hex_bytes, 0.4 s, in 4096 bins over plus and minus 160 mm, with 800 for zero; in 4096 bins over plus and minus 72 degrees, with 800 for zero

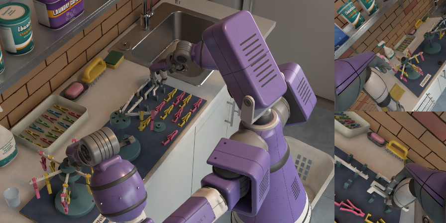R -26 1392 1669, 0 100 0, -86 0 51, 1, tips 15 37 124, 25 53 125, 6 54 125, -10 40 59. L -197 1028 874, 0 100 0, 62 0 -78, 90, tips 15 6 124, 23 -99 125, 6 -99 125, -10 -40 66. Base. Camera 1477, 1 68 73, 100 -1 0

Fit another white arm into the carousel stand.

8038037C0800800800FFF80080080080080080080080080080080A7EC8008008008008008000F9800800800800800800800800800800800800800800800
